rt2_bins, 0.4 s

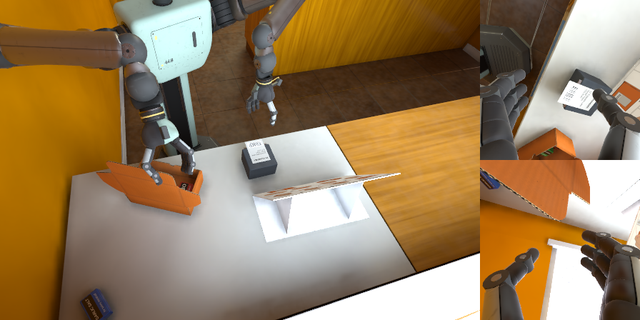R 582 -290 1116, 63 -15 -76, 3 98 -18, 62, tips 0 -41 144, 23 40 147, 0 39 147, -23 39 147. L 443 170 951, 14 -2 -99, 99 1 14, 99, tips 0 59 145, 23 -58 147, 0 -57 147, -23 -57 147. Base. Camera 967 -384 1713, -43 37 -82, 61 79 4

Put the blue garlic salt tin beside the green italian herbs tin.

0 128 128 128 128 128 128 128 128 128 128 128 128 128 128 128 128 128 128 128 128 128 128 128 128 128 53 128 128 128 128 128 128 128 128 128 128 128 128 152 96 150
